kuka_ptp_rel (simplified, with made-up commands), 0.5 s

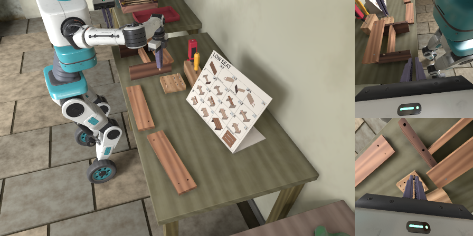R joints 111 52 -117 110 -81 76 -72, 435 -252 115, 0 0 -100, 81 58 0, 6. L joints 107 92 -111 129 -52 66 -67, 299 205 173, -6 -70 -71, -100 8 0, 10. Torso joints 331. Base. Camera -66 -1476 998, 32 64 -70, 90 -44 0

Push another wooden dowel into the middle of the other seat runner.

R: PTP_REL {A1 2.00, A2 -8.83, A3 3.34, A4 6.22, A5 3.13, A6 -0.18, A7 14.24}
R: GRIP(0.2)
L: PTP_REL {A1 -0.18, A2 -0.03, A3 -0.18, A4 0.00, A5 -0.15, A6 -0.24, A7 -0.17}
SET_torso({t1 1.7})
